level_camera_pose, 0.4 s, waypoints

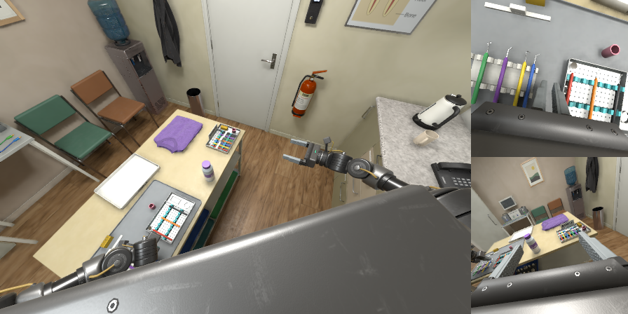R 252 584 441, -87 16 48, 50 15 86, 110. L -395 814 71, -42 89 18, 39 0 92, 12. Base. Camera 881, 0 83 56, 100 0 0
R563646360413516548550515586110 L401703268458589518539500592012 B500500500

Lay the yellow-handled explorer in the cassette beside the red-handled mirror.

L395708253448582522540500592012
